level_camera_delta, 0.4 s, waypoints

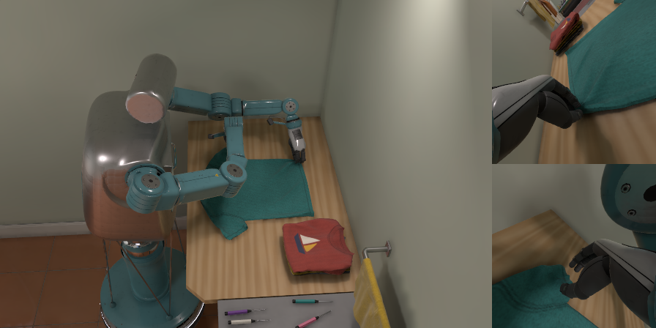R -47 1390 1499, 0 100 0, -4 0 100, 38, tips 15 20 124, 21 73 125, 4 74 125. L 229 1429 1464, 7 100 1, -37 1 93, 1, tips 16 -41 122, 21 -57 124, 4 -57 124. Base. Camera 2220, 1 71 71, 100 -2 0

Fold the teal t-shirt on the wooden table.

R500500500500500500501t500499500i500500500m500500500 L500500498500501500501t500490496i500507498m500503499 B500503500
